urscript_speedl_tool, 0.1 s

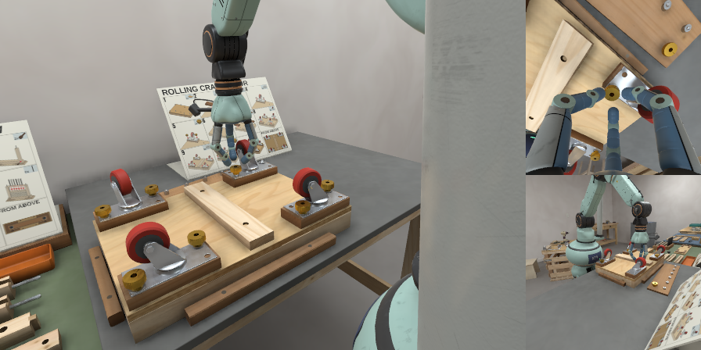R -78 230 666, 0 100 0, 70 0 72, 29, tips 0 -22 147, 19 11 146, -20 11 146. Base. Camera 352, -2 39 92, 100 5 0

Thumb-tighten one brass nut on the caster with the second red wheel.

speedl(in_tool([0.000, 0.000, 0.000, 0.00, 0.00, 0.00]), a=5)
rq_move(214)
set_thumb([0.000, 0.028, 0.012])
set_index([-0.011, -0.006, 0.012])
set_middle([0.011, -0.007, 0.012])
set_base([0.000, 0.000, 0.00])
